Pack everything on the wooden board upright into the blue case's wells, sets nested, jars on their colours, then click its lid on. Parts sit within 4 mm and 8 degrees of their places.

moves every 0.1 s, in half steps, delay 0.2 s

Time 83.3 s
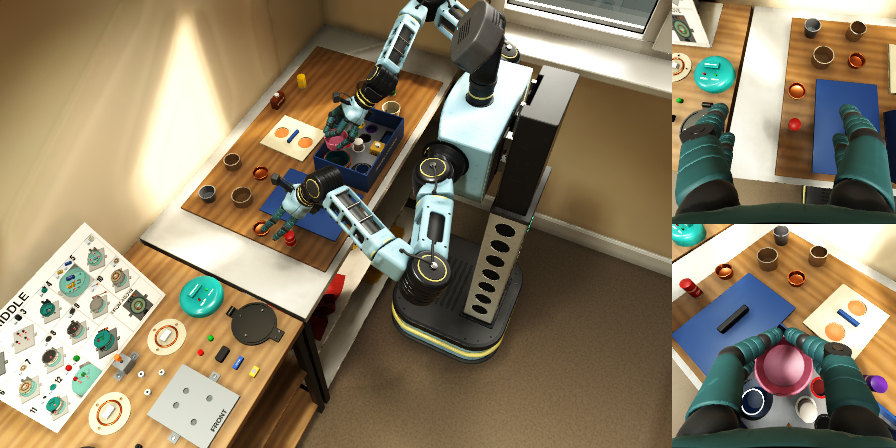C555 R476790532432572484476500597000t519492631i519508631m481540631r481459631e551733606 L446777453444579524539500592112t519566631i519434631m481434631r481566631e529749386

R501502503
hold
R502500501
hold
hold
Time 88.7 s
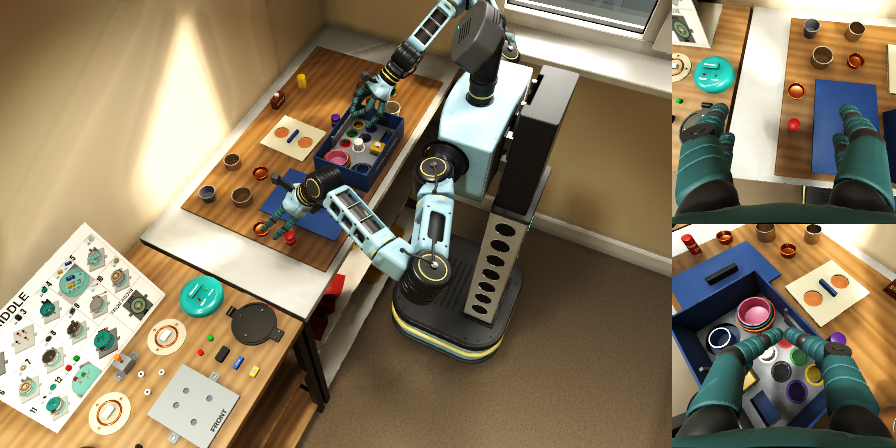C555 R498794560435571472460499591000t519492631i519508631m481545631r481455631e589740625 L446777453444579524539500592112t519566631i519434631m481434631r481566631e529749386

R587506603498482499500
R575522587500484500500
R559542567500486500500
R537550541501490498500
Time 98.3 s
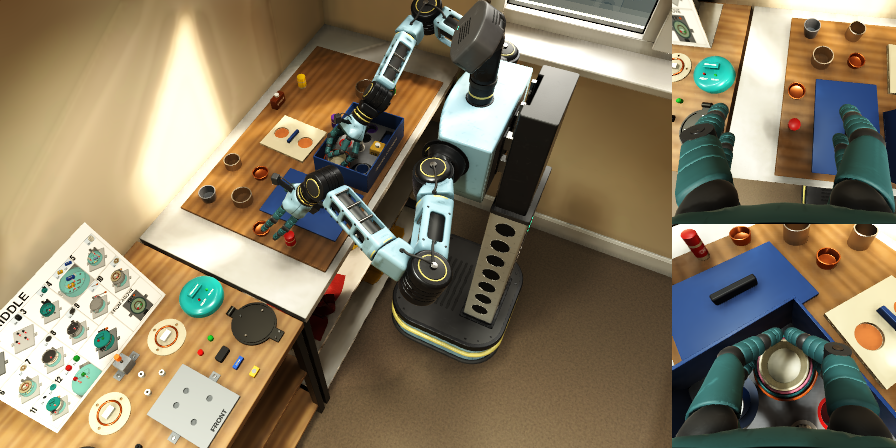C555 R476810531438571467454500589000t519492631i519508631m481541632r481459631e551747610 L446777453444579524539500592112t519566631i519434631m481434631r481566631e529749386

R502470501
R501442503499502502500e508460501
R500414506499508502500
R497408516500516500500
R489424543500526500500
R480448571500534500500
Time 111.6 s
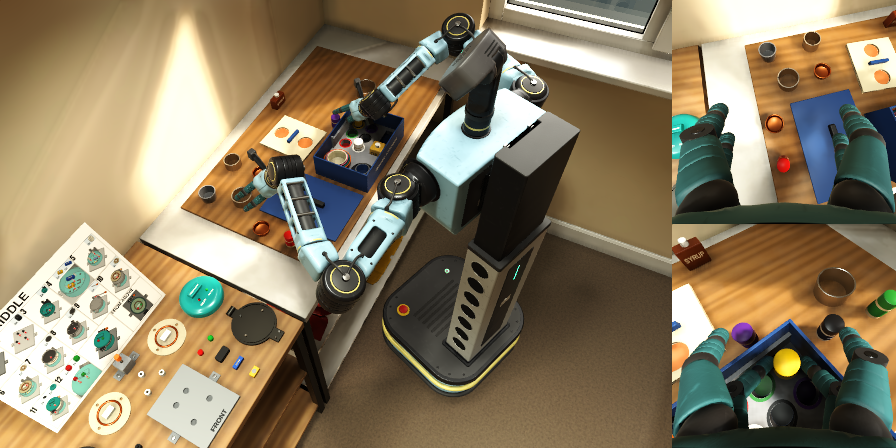C555 R493808575472571565592500540112t519434631i519566631m481525632r481481633e570744578 L430777474455579542568500573112t519566631i519434631m481434631r481566631e486749382

R503512499
hold
R504500501
hold
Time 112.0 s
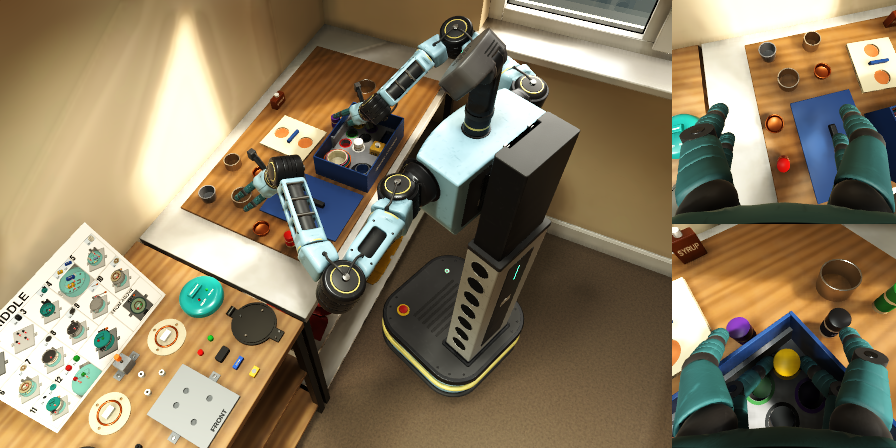C555 R493813575472571565592500540112t519434631i519566631m481525632r481481633e569746578 L430777474455579542568500573112t519566631i519434631m481434631r481566631e486749382

hold
Rm500502500r500498500
Rm500503500r500497500
Rm500504500r500496500
Rm500502500r500498500
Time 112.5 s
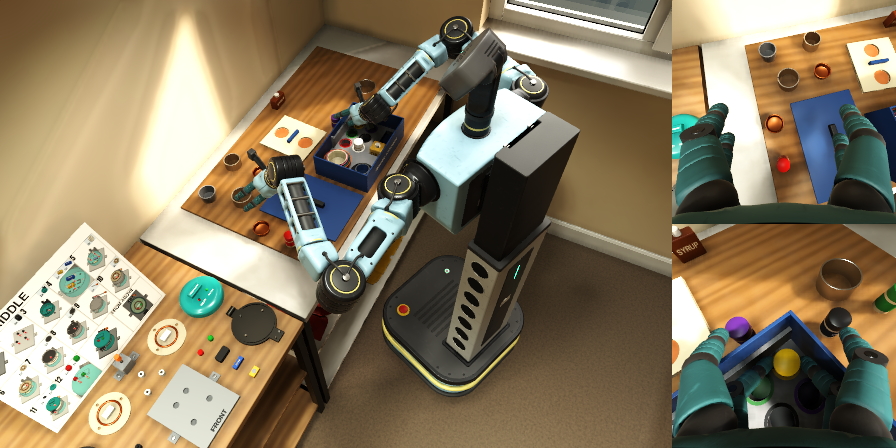C555 R493813575472571565592500540112t519434631i519566631m481525632r481481633e569746578 L430777474455579542568500573112t519566631i519434631m481434631r481566631e486749382

Rm500499500r500499500
Rr500501500
hold
Rr500502501
Rr500501500
Rr500500499
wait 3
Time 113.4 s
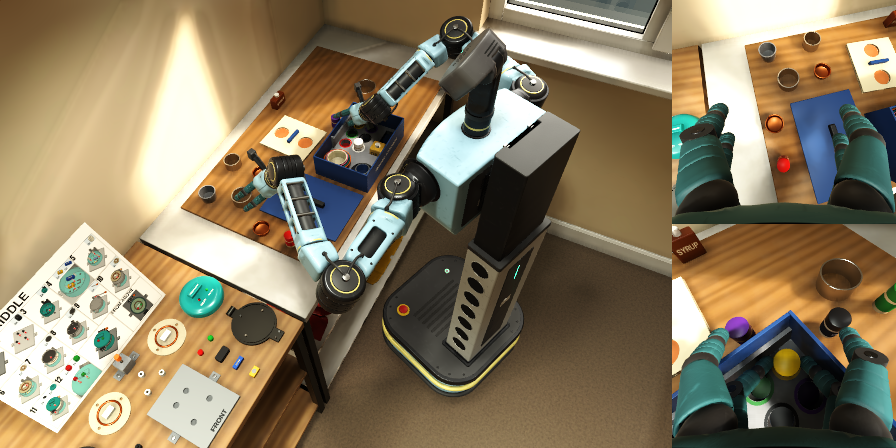C555 R493813575472571565592500540112t519434631i519566631m481526632r481480633e569746578 L430777474455579542568500573112t519566631i519434631m481434631r481566631e486749382

R503496499
R503476499
R503452499m500501499r500499500
R502432501
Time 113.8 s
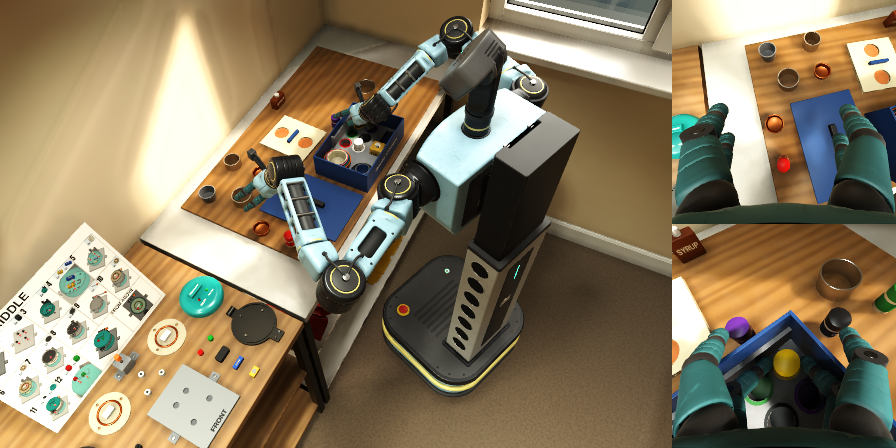C555 R493813575472571565592500540112t519434631i519566631m481526632r481480632e569746578 L430777474455579542568500573112t519566631i519434631m481434631r481566631e486749382

R502424501
R506416506502494501500
R511416512502488501500
R526432529504482501500r500500499
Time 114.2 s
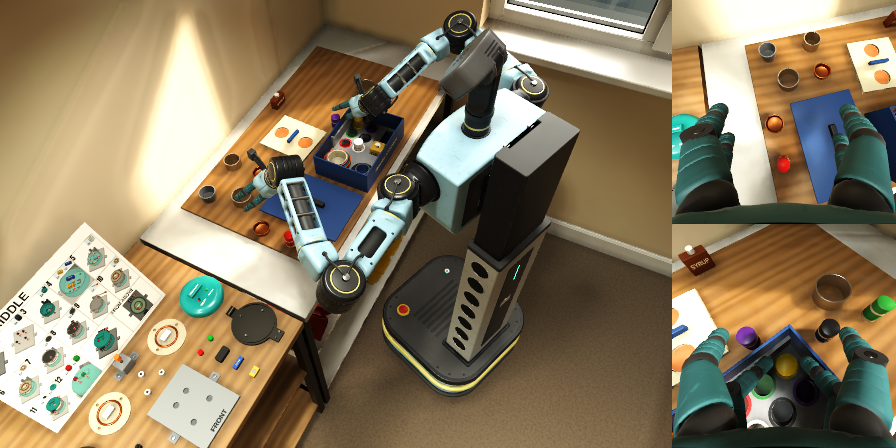C555 R493803575472571565592500540112t519434631i519566631m481527632r481479632e571741578 L430777474455579542568500573112t519566631i519434631m481434631r481566631e486749382

R541458551504480501500
R557490573503474503500
R568514589503468503500
R577528596505464504500e647524534
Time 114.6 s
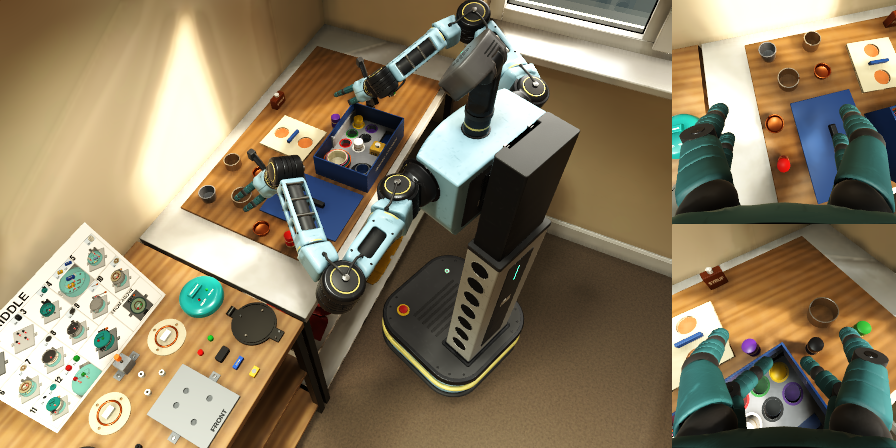C555 R497791579466570563588500548112t519434631i519566631m481527631r481479631e581735582 L430777474455579542568500573112t519566631i519434631m481434631r481566631e486749382

R579534596505462504500e649530520
R577534594505464504500e649530505
R575534593505464504500
R569530587503470505500
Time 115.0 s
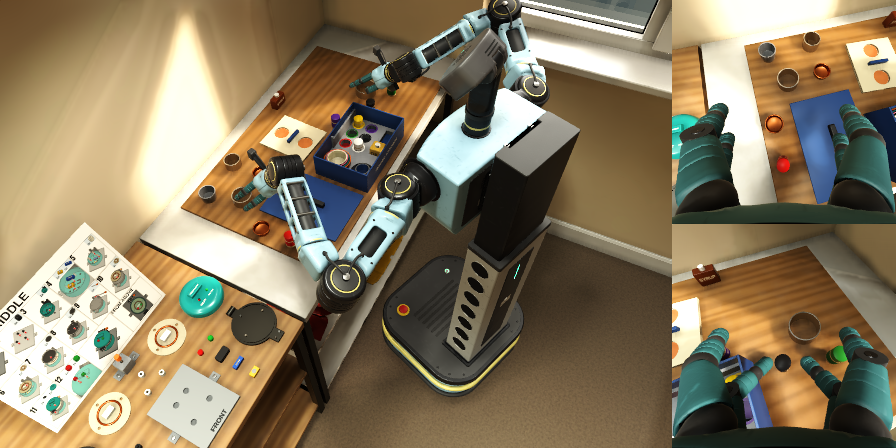C555 R508794595452567556576500565112t519434631i519566631m481527631r481479631e605739588 L430777474455579542568500573112t519566631i519434631m481434631r481566631e486749382

R559526578503476505500
R547520557501482503500
R532512537502488501500
R517504520502494501500
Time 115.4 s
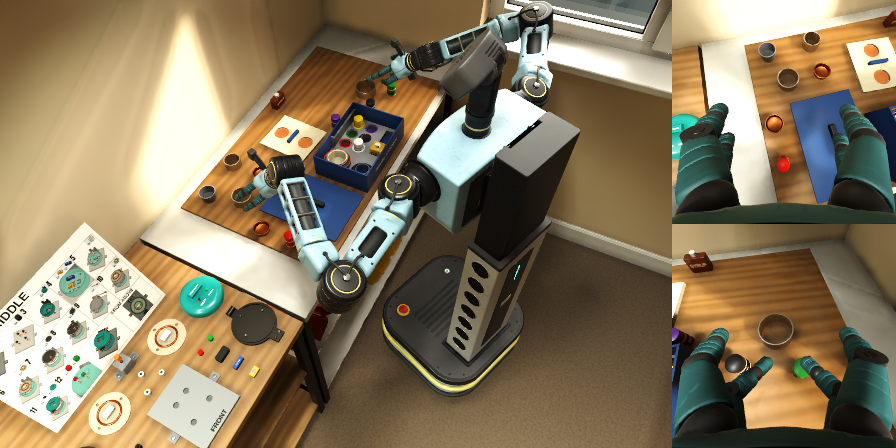C555 R520800611440565547562500579112t519434631i519566631m481527631r481479631e627745586 L430777474455579542568500573112t519566631i519434631m481434631r481566631e486749382

hold
hold
hold
hold
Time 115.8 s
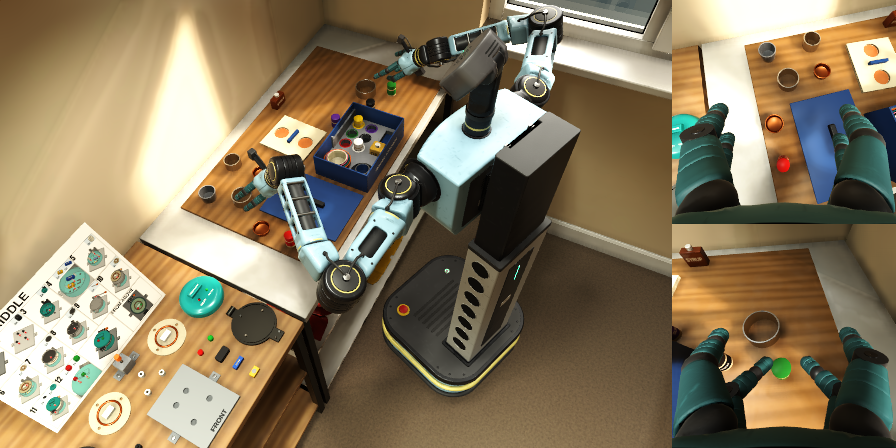C555 R524801616437564544557500582112t519434631i519566631m481527631r481479631e632747585 L430777474455579542568500573112t519566631i519434631m481434631r481566631e486749382

hold
R501500498
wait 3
Rt500502500i500501499m500496500r500495501
Rt500512504i500493503
Ri500493502r500495500
Rt500512503i500493502r500496500
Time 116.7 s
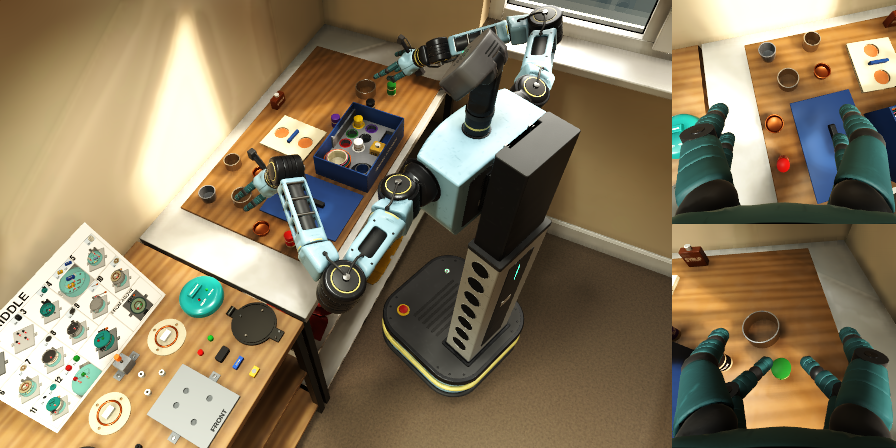C555 R523802616437564544557500582112t519435631i519566631m481526631r481478631e632747585 L430777474455579542568500573112t519566631i519434631m481434631r481566631e486749382

Rt500512502i500493502m500499500r500496500
Rt500512502i500493502r500495500
Rt500512501i500493502r500495500
Rt500512501i500493502r500495500
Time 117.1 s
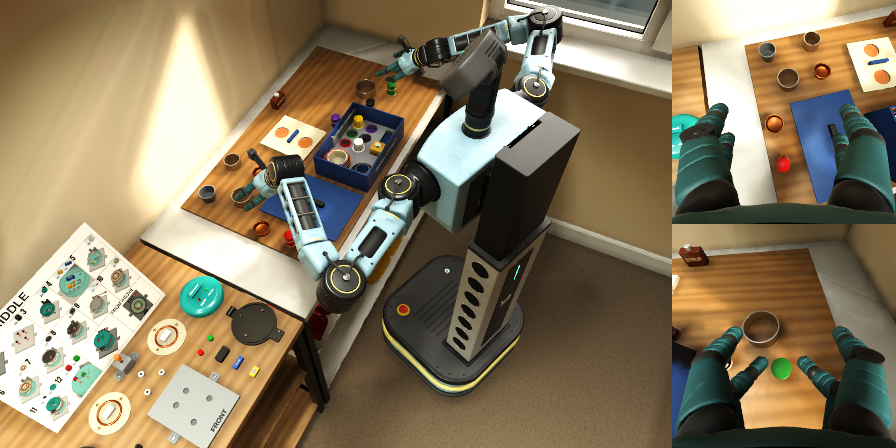C555 R523802616437564544557500582092t519450635i519558633m481523631r481473631e632747585 L430777474455579542568500573112t519566631i519434631m481434631r481566631e486749382

Rt500512500i500493502r500496500
Rt500512500i500493502
Rt500512499i500493501
Rt500512499i500494501
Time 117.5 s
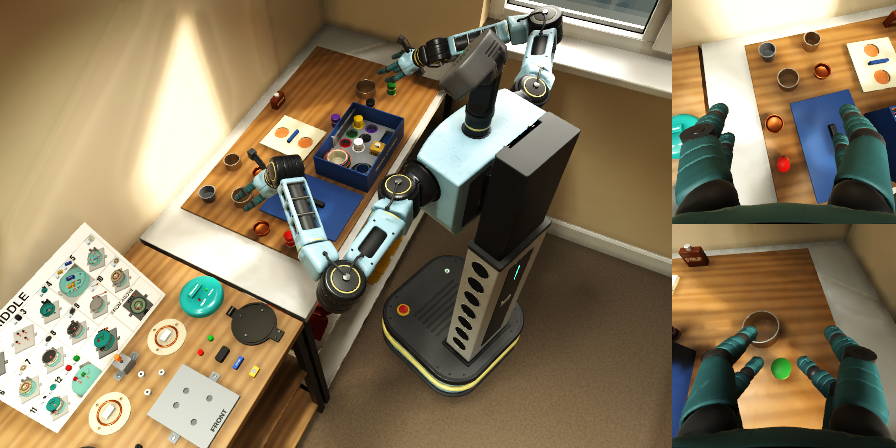C555 R523802616437564544557500582069t519465637i519550636m481523631r481467631e632747585 L430777474455579542568500573112t519566631i519434631m481434631r481566631e486749382

Rt500512498i500496500
R501502498t500512497i500497500
R503520499t500512497
R502538501t500511496i500497500
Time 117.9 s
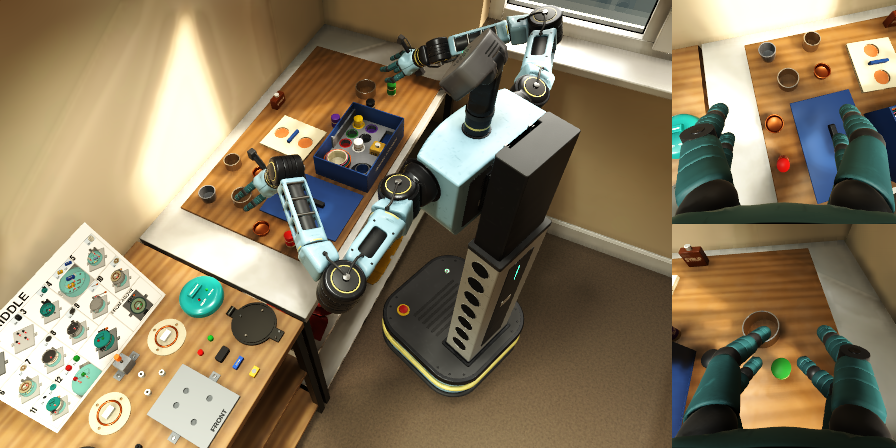C555 R523802616437564544557500582047t519480636i519543637m481523631r481466631e632747585 L430777474455579542568500573112t519566631i519434631m481434631r481566631e486749382

R504550501t500510496
R502548501e486510506
R503540499t500505497i500498500
R503532499t500504497
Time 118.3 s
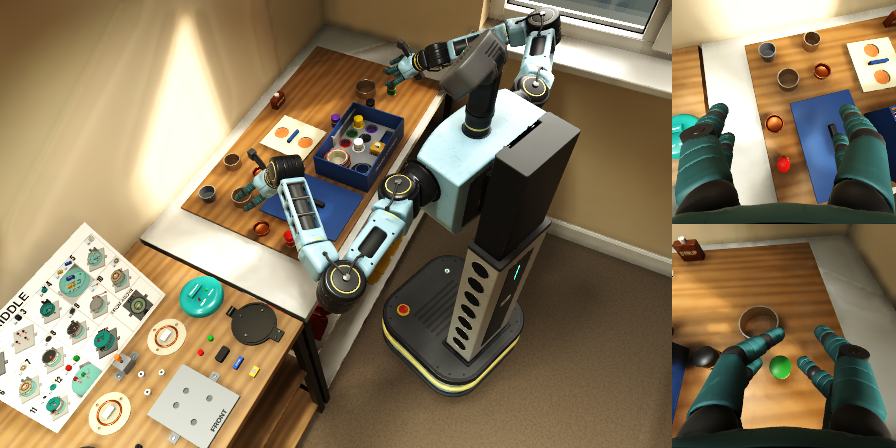C555 R523807616437564544558500582030t519495631i519541637m481523631r481466631e631748585 L430777474455579542568500573112t519566631i519434631m481434631r481566631e486749382

R503520499t500503497
Ri500499500
R501500498
hold
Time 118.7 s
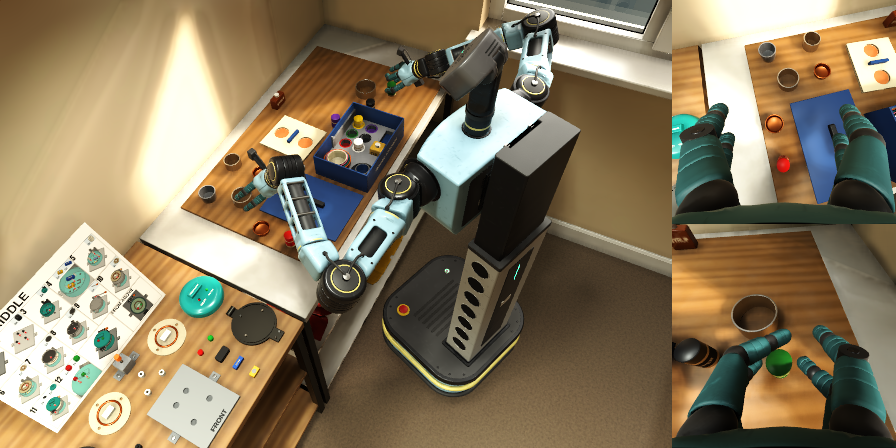C555 R524813616437564544557500582022t519500627i519539637m481523631r481466631e629750586 L430777474455579542568500573112t519566631i519434631m481434631r481566631e486749382

Ri500499500
Ri500503499m500496500r500506500
Ri500499499m500497501r500505500
Rr500505500
Ri500496500m500497501r500505500
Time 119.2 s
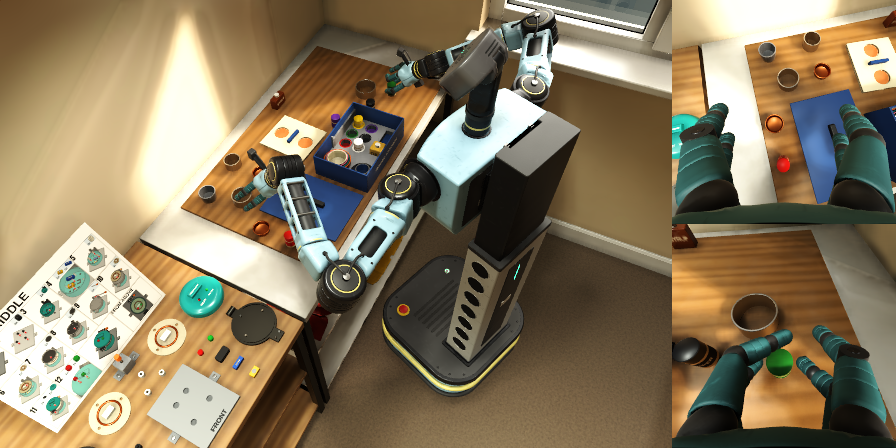C555 R523814616437564544558500582022t519501626i519539636m481521631r481469631e629750586 L430777474455579542568500573112t519566631i519434631m481434631r481566631e486749382

Ri500496500m500497500r500505500
Rm500496500r500505500
Rm500496499r500505499
Ri500498499r500506499
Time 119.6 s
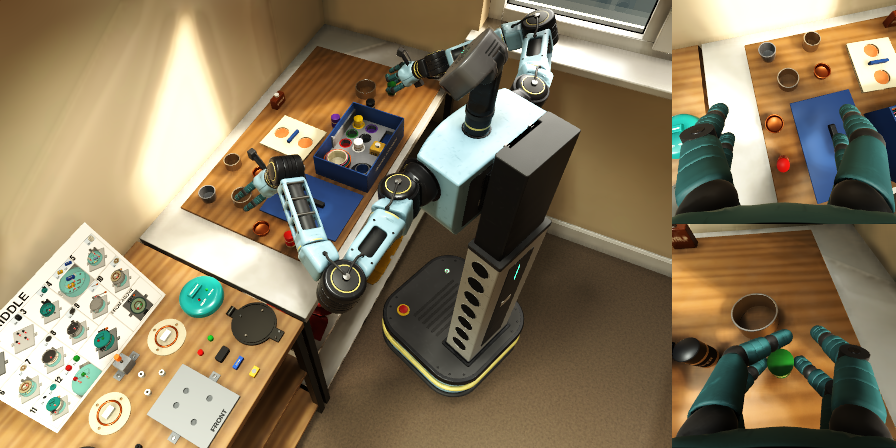C555 R523814616437564544557500582018t519501626i519536636m481518632r481474632e629750586 L430777474455579542568500573112t519566631i519434631m481434631r481566631e486749382

Rm500496499
Ri500498499r500506498
Ri500498499r500507498
Ri500497499
Ri500497499r500506499
hold
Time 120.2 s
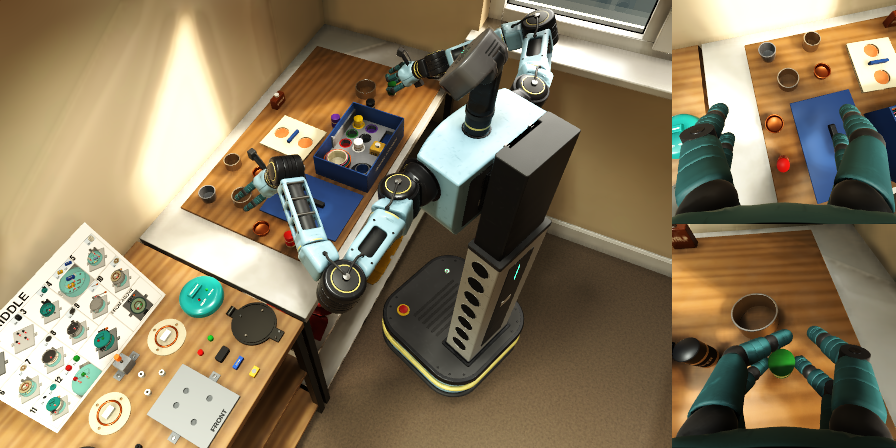C555 R523814616437564544558500582015t519501626i519532635m481518633r481476631e629750586 L430777474455579542568500573112t519566631i519434631m481434631r481566631e486749382

R503494499
R503468499500502500500
R501436498500504500500
R497404495500508500500
R492386487500512500500
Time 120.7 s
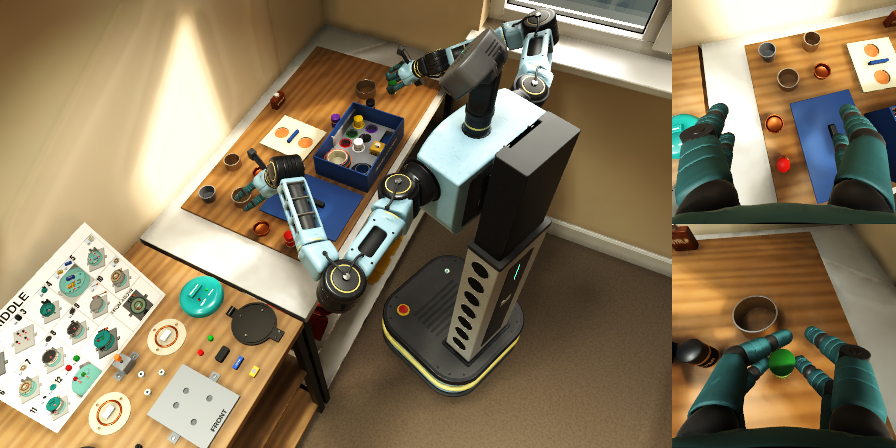C555 R524811616437564545558500581012t519501626i519530634m481519633r481476631e629750586 L430777474455579542568500573112t519566631i519434631m481434631r481566631e486749382

R479388466500516500500e477454501
R464402442500516500500
R448432420500518500500
R436460404500518500500
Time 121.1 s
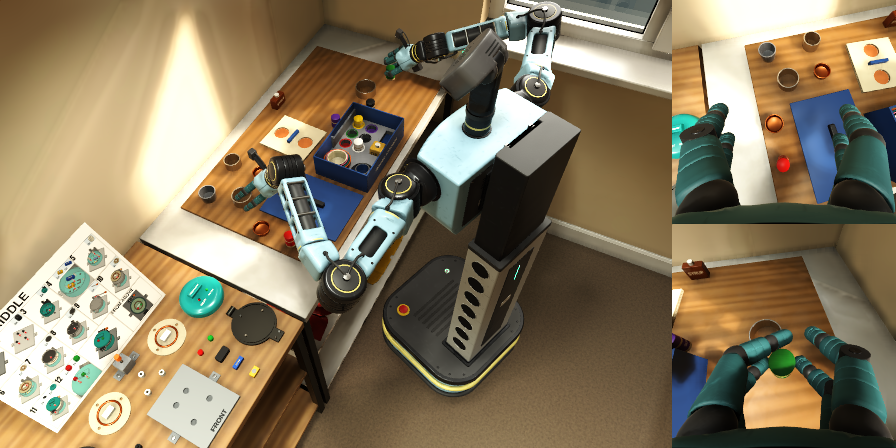C555 R521792613441564549564500577012t519501626i519530634m481519633r481476631e630744585 L430777474455579542568500573112t519566631i519434631m481434631r481566631e486749382

R428482395500518500500e377462509
R427494393500518500500e366464499
R428498391500518500500e361470489
R429500392500518500500e359476476
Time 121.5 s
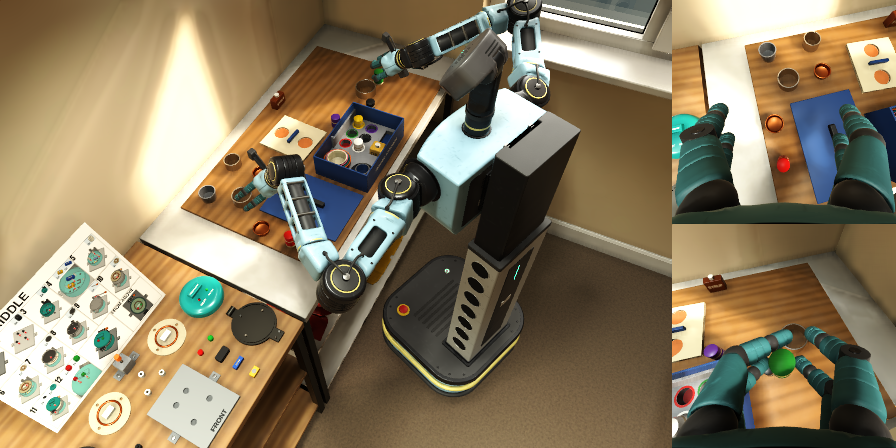C555 R512785599446564554571500570012t519501626i519530634m481519633r481476631e615736587 L430777474455579542568500573112t519566631i519434631m481434631r481566631e486749382

R429500392499516502500e360484464
R432500397499514502500
R441506408499512502500
R452514426500510500500
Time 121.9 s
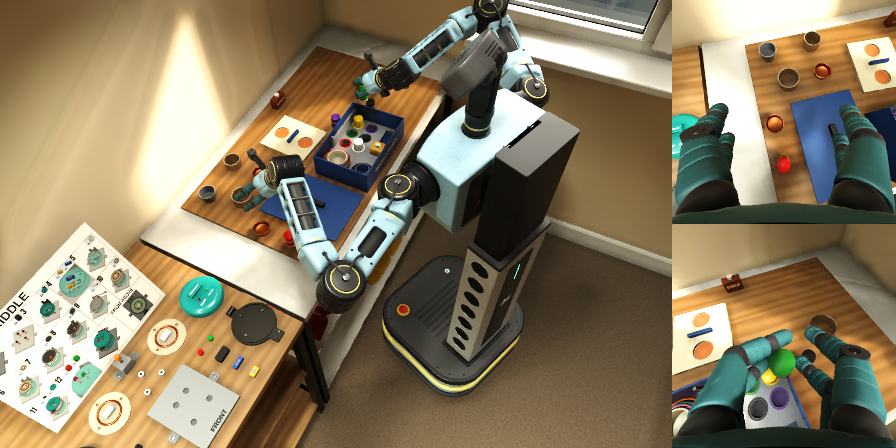C555 R497785578453564561579500561012t519501626i519530634m481519633r481476631e590732584 L430777474455579542568500573112t519566631i519434631m481434631r481566631e486749382

R471522453500506500500
R487526475500504500500
R499520491
hold
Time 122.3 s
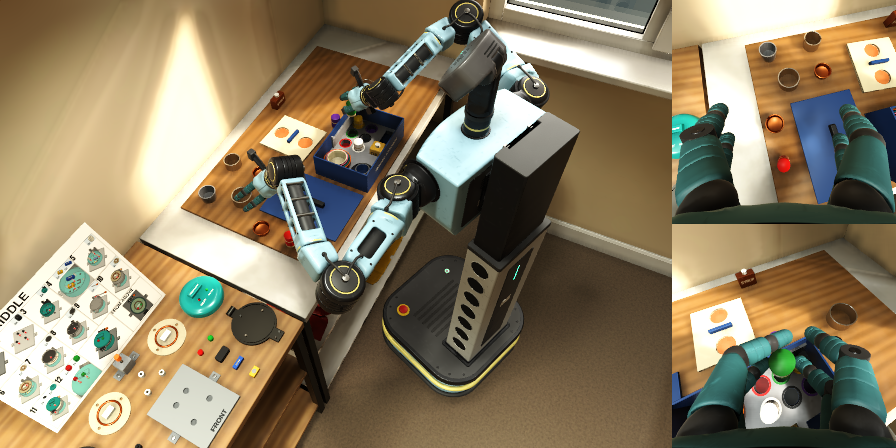C555 R489788566457564563583500556012t519501626i519530634m481519633r481476631e572732576 L430777474455579542568500573112t519566631i519434631m481434631r481566631e486749382

R502502501
hold
hold
hold
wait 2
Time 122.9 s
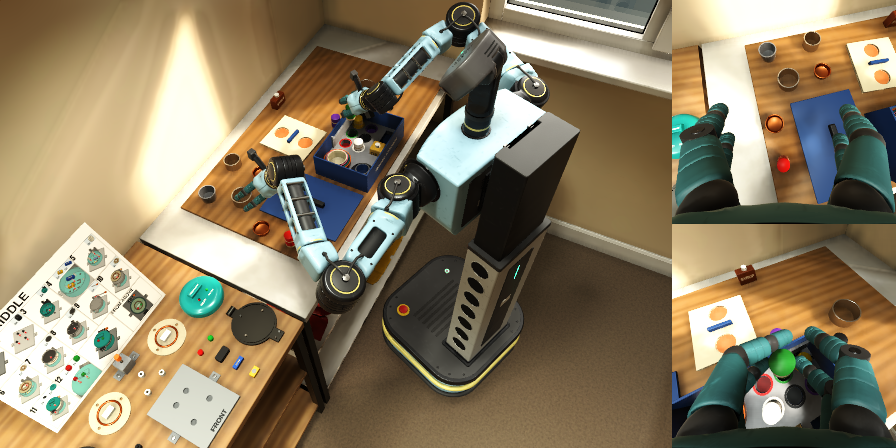C555 R489790565457564564583500556012t519501626i519530634m481519633r481476631e570734575 L430777474455579542568500573112t519566631i519434631m481434631r481566631e486749382

hold
R504498501
hold
hold
R504498499
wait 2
R503512499499502502500
R503528499
R503548499
R503560499
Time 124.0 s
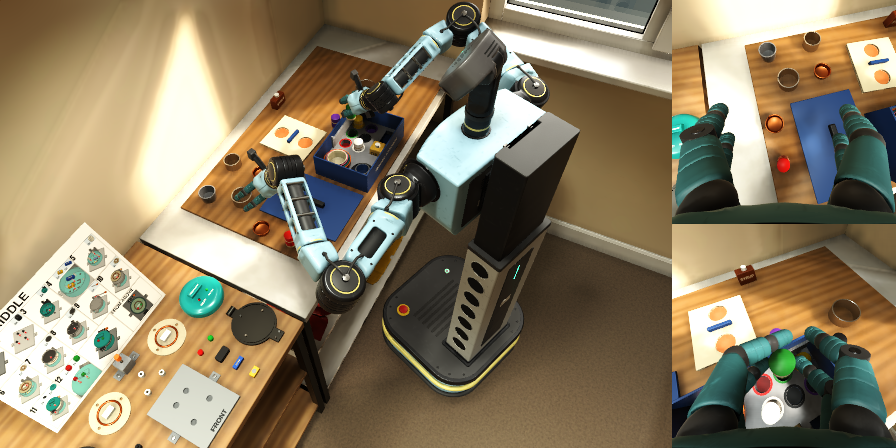C555 R489791565457564564583500556012t519501626i519530634m481519633r481476631e571734576 L430777474455579542568500573112t519566631i519434631m481434631r481566631e486749382

R503564499
R503560499
R503550499
R504540499
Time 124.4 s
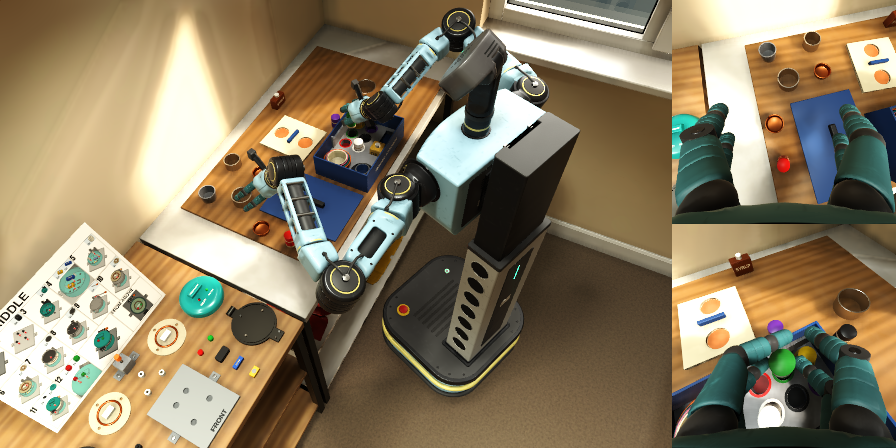C555 R489800565458564564583500555012t519501626i519530634m481519633r481476631e568739575 L430777474455579542568500573112t519566631i519434631m481434631r481566631e486749382

R504532499
R502528501
R502524501
R502520501
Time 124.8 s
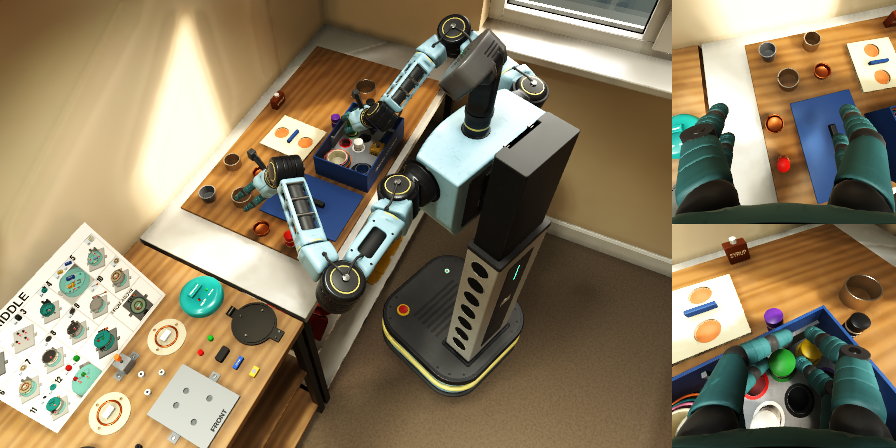C555 R489808565458564564583500555012t519501626i519530634m481519633r481476631e567743575 L430777474455579542568500573112t519566631i519434631m481434631r481566631e486749382

R503512499
hold
hold
hold
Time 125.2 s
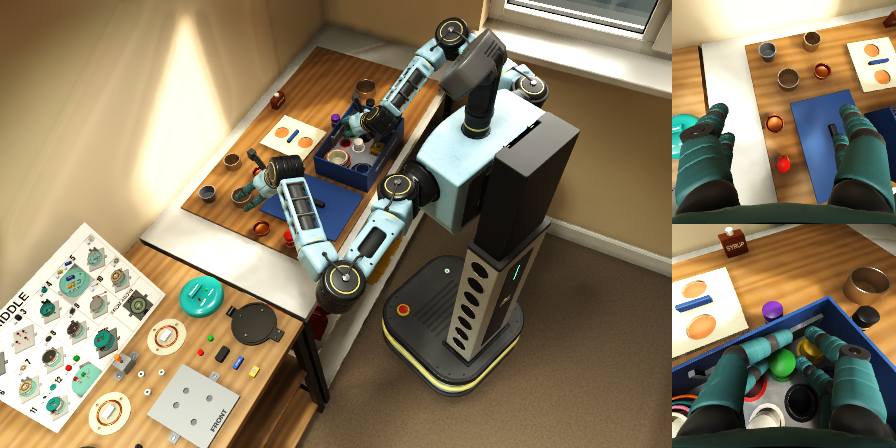C555 R489812565458564564583500555012t519501626i519530634m481519633r481476631e566745575 L430777474455579542568500573112t519566631i519434631m481434631r481566631e486749382

Ri500497499m500504500r500496500
hold
Rr500496500
Ri500497499
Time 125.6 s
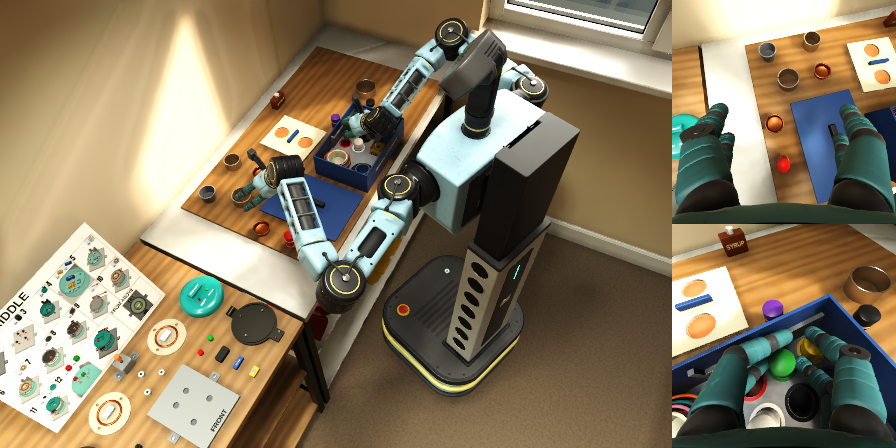C555 R489812565458564564583500555012t519501626i519529634m481519633r481476631e566745575 L430777474455579542568500573112t519566631i519434631m481434631r481566631e486749382

Rm500501499r500499500
Ri500497499r500501500
hold
Ri500498499m500500499
Ri500498499
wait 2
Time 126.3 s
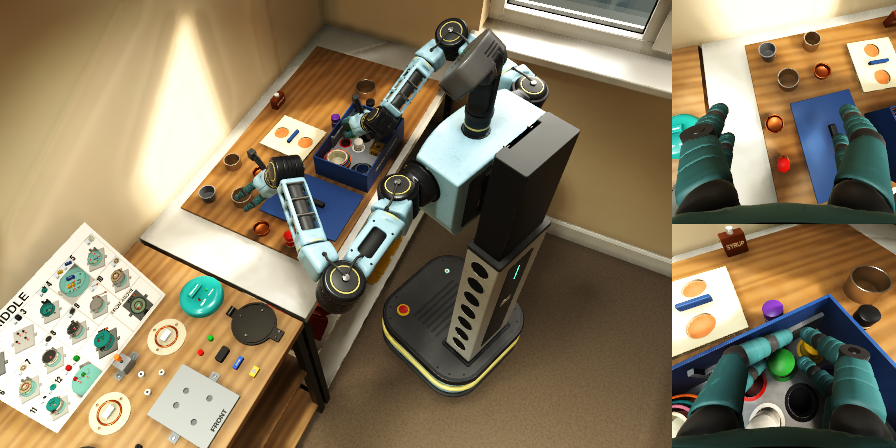C555 R489812565458564564583500555007t519501626i519524632m481523632r481473631e566745575 L430777474455579542568500573112t519566631i519434631m481434631r481566631e486749382

R502470501
R502440501e510464501
R502412501
R504406499
R504420499
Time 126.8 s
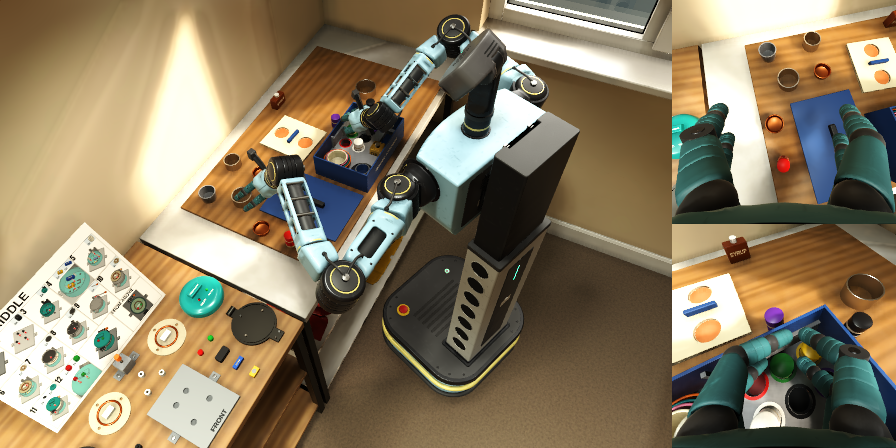C555 R489806565457564564583501555005t519501626i519523631m481522631r481473631e567743575 L430777474455579542568500573112t519566631i519434631m481434631r481566631e486749382

R502442501
R502468501
hold
hold
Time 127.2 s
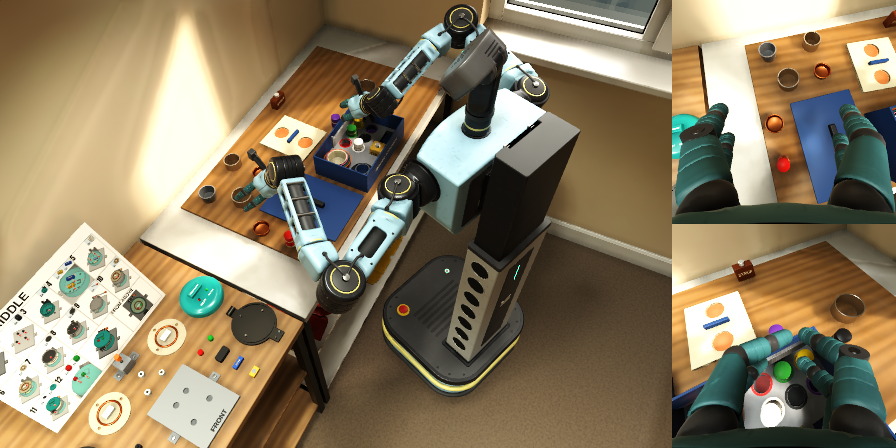C555 R489794565457564564583501555005t519501626i519523631m481523631r481473631e570735576 L430777474455579542568500573112t519566631i519434631m481434631r481566631e486749382

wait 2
B500499504
B499497510
B498494518
B497492526
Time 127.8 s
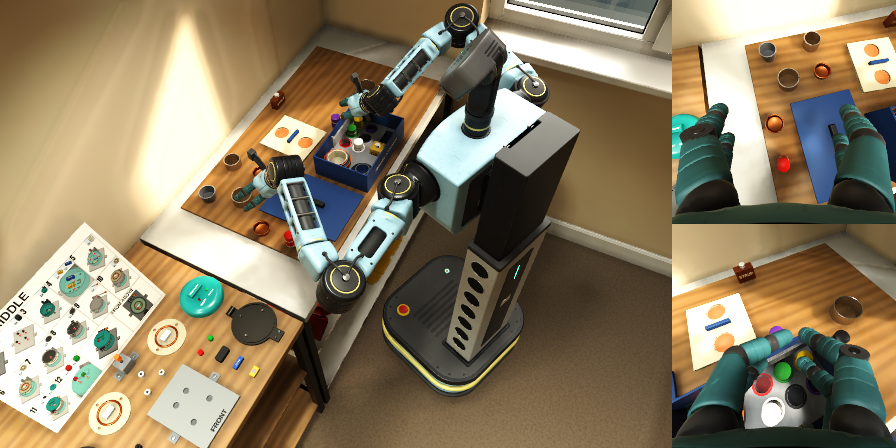C555 R489793565457564564583500555005t519501626i519523631m481523631r481473631e570735576 L430777473455579542568500573112t519566631i519434631m481434631r481566631e486749382

B496490534
B495488541
B494486547
B494484553
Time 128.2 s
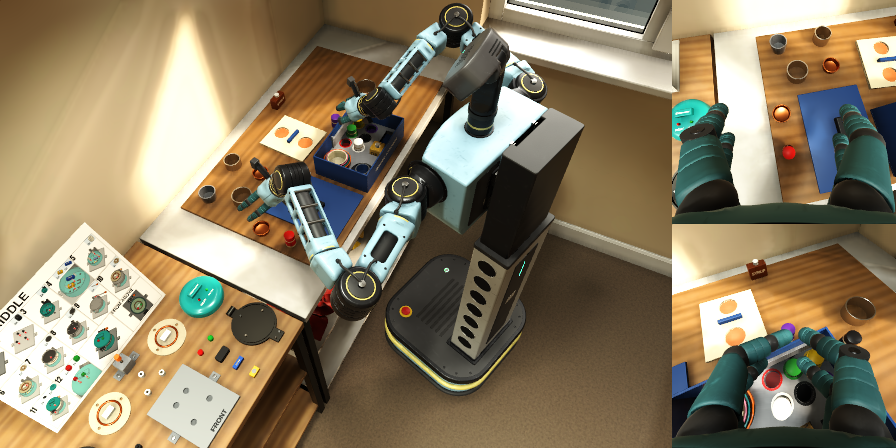C555 R485793560453564560579501561005t519501626i519523631m481523631r481473631e565735576 L433777464452579539563500578112t519566631i519434631m481434631r481566631e495749377

B494482559
B493480565
B493479570
B492477574
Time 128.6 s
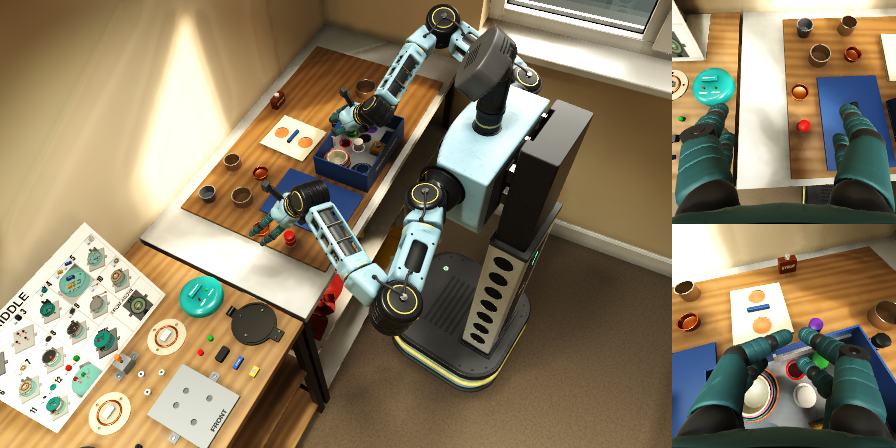C555 R480793550446564554571500571005t519501626i519523631m481523631r481473631e555735576 L440777448448579532552500585112t519566631i519434631m481434631r481566631e517749369

B492476578
B492475581
B492475584
B491474585
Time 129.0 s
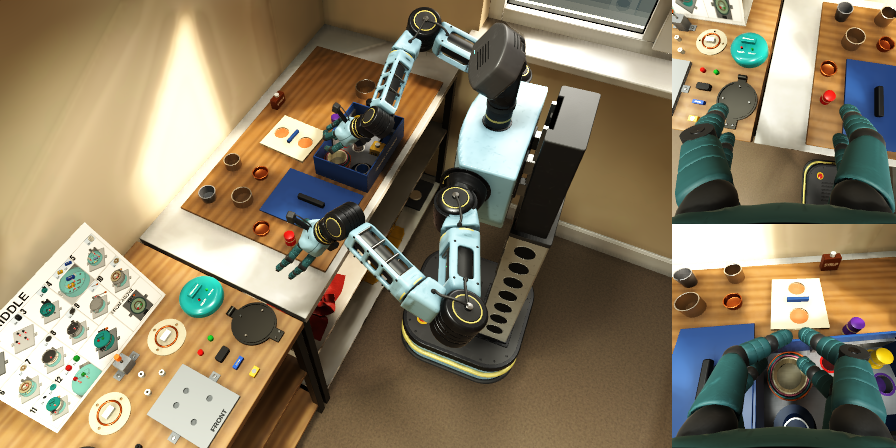C555 R473793530434564539552500586005t519501626i519523631m481523631r481473631e542735574 L459777422442579519530500595112t519566631i519434631m481434631r481566631e548749363

B491474586
B492473586
B492473587
B491474586
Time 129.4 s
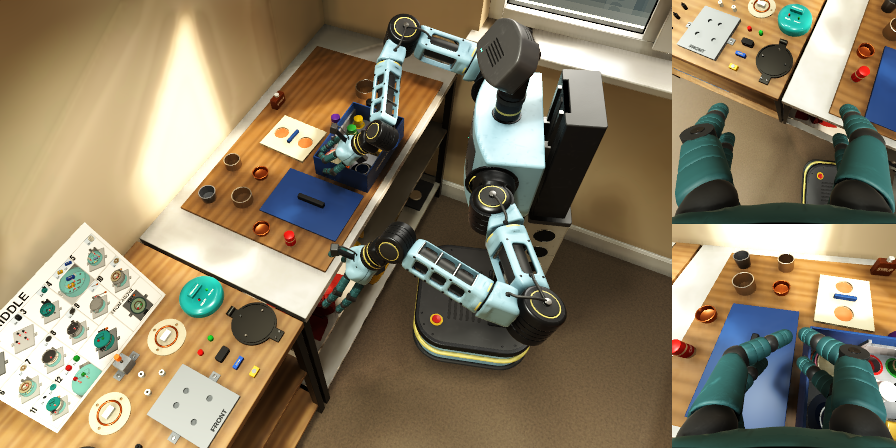C555 R471793508427564522529500596005t519501626i519523631m481523631r481473631e527735567 L484777400439579504506500600112t519566631i519434631m481434631r481566631e585749365

B491475584
B492475581
B492476578
B493477574
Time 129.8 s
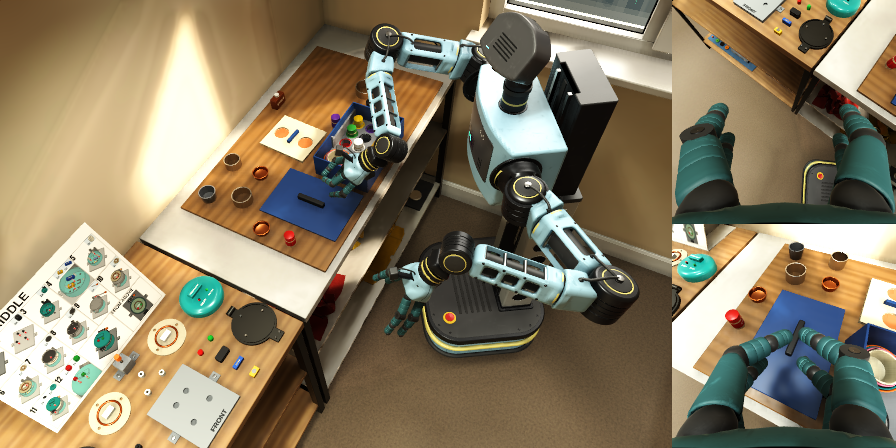C555 R475793486424564503504500600005t519501626i519523631m481523631r481473631e514735557 L515777385440579488481500598112t519566631i519434631m481434631r481566631e621749376

B493479570
B493480565
B493482560
B494484554
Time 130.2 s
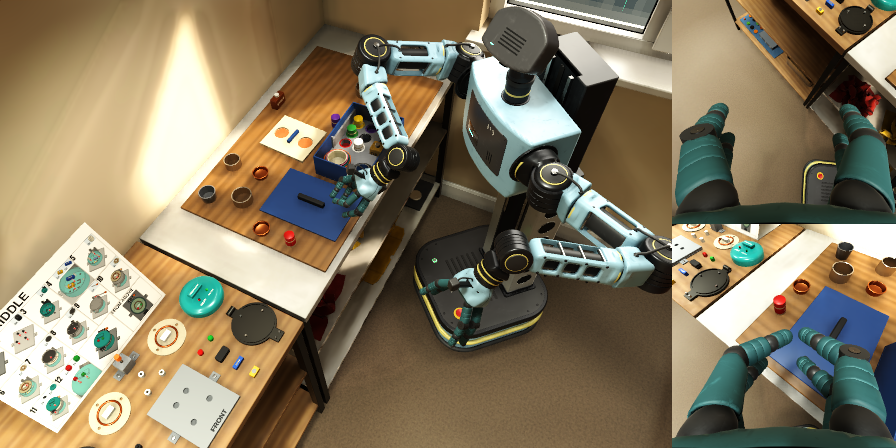C555 R482793470424564488485500599005t519501626i519523631m481523631r481473631e505735546 L540777378443579477462500593112t519566631i519434631m481434631r481566631e649749393

B495486548
B496488541
B496490534
B497492526
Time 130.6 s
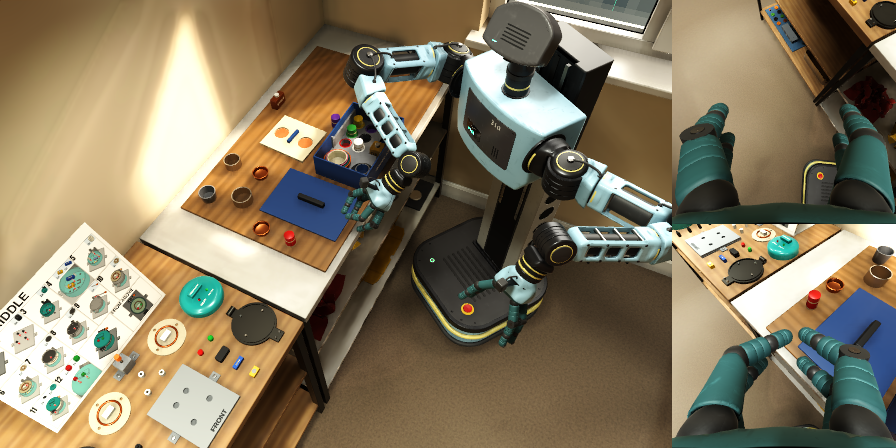C555 R491793456428564474467500594005t519501626i519523631m481523631r481473631e501735537 L566777377448579467445500584112t519566631i519434631m481434631r481566631e668749409

B498494519
B499496511
hold
hold
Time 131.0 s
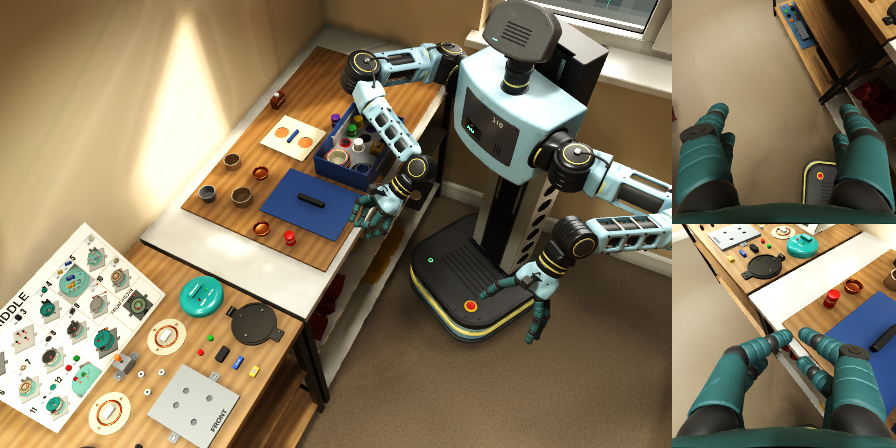C555 R496793451430564468459500591005t519501626i519523631m481523631r481473631e499735532 L577777378451579463439500579112t519566631i519434631m481434631r481566631e676749418

hold
hold
hold
R476502524
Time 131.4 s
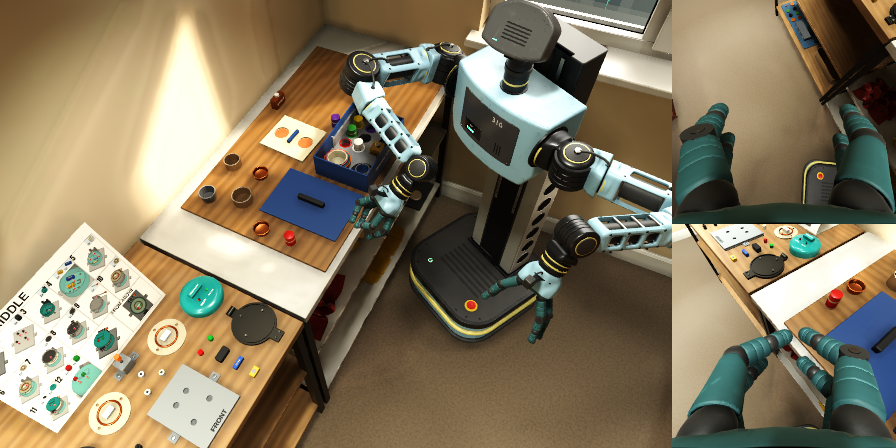C555 R496793450431564468458500591005t519501626i519523631m481523631r481473631e498735532 L578777378452579462438500579112t519566631i519434631m481434631r481566631e676749419

R449506547500498500500
R421508569501496498500
R409510582
R401510588501496498500
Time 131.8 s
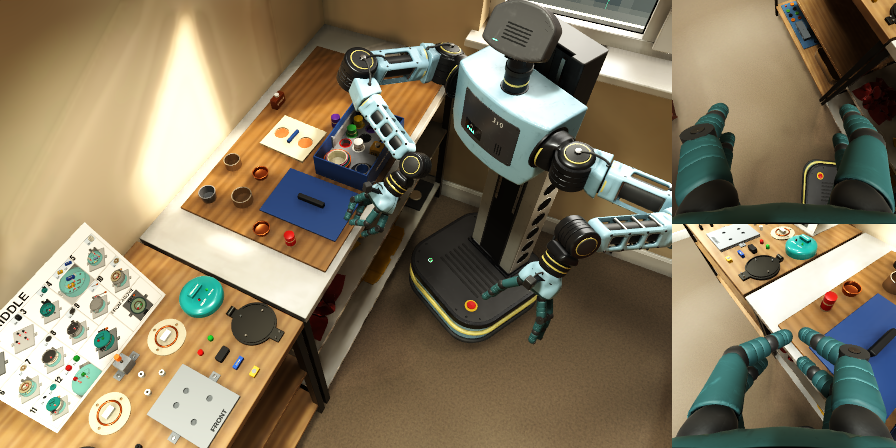C555 R491793454431564467458500591005t519501626i519523631m481522631r481473631e497735536 L578777378452579462438500579112t519566631i519434631m481434631r481566631e676749419

R401512588501496498500
R399512587503496499500e493510615
R399512587503496499500e502510608
R398510589501496498500
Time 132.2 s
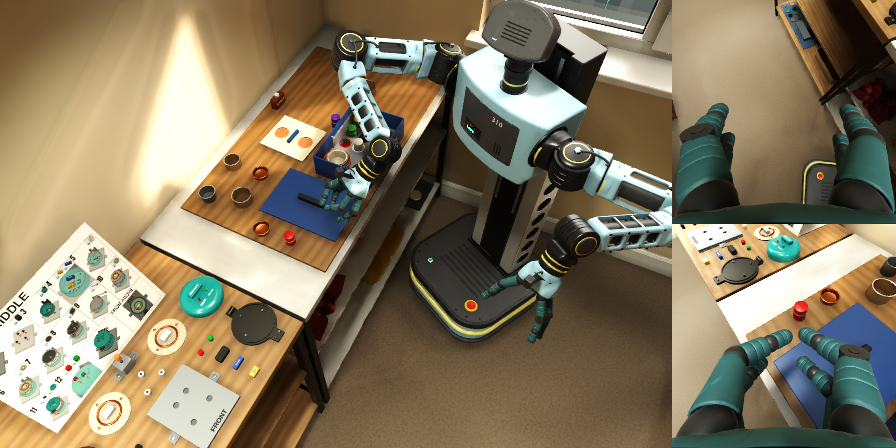C555 R474795469433565465455501589005t519501626i519523631m481523631r481473631e492736556 L578777378452579462438500579112t519566631i519434631m481434631r481566631e676749419

R400510590501496498500
R400510590501496498500
R401510588503496499500
R401512588503494499500e522516568
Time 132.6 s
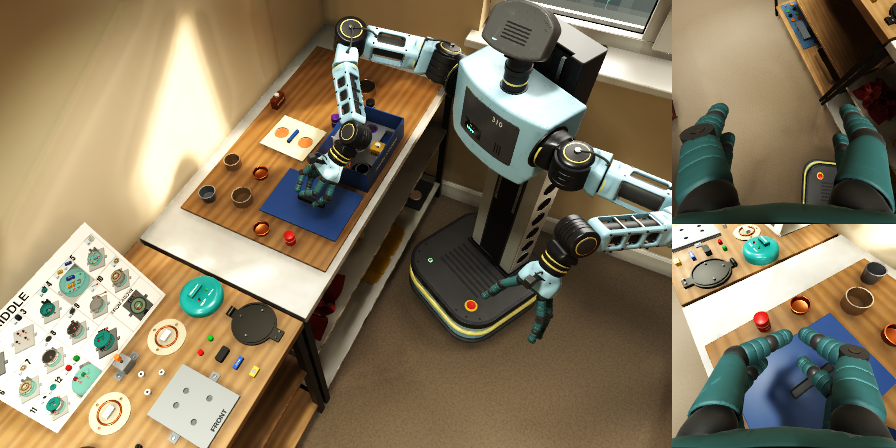C555 R456798484435567464452501588005t519501626i519523631m481523631r481473631e493739575 L578777378452579462438500579112t519566631i519434631m481434631r481566631e677749419

R399512587503494499500
R399512587501496498500
R399510587501496498500e516528541
R401510588501496498500e512524529
